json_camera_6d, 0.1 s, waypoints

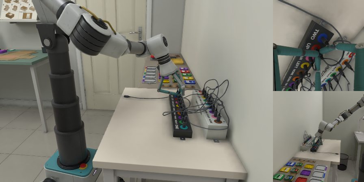R 214 42 951, 40 87 29, 91 -35 -23, 5, tips 0 -5 163, 11 4 168, -9 3 168. Base. Camera 426, 0 -93 -38
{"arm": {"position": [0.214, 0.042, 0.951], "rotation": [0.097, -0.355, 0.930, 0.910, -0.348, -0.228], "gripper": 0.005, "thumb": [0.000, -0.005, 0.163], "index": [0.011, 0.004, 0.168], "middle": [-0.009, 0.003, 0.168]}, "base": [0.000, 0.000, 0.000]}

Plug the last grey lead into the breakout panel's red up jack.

{"arm": {"position": [0.207, 0.044, 0.954], "rotation": [0.099, -0.373, 0.922, 0.965, -0.191, -0.181], "gripper": 0.000, "thumb": [0.000, -0.002, 0.162], "index": [-0.004, -0.002, 0.160], "middle": [0.005, -0.002, 0.160]}, "base": [0.000, -0.001, 0.000]}
